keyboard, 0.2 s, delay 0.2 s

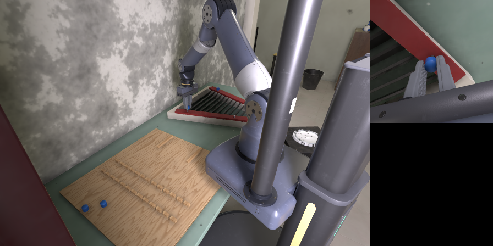R 1 531 1031, 0 100 -1, -72 0 -70, 18. Base. Camera 615, -1 53 85, 100 3 0

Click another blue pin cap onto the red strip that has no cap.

> a1 f4 w1 x18
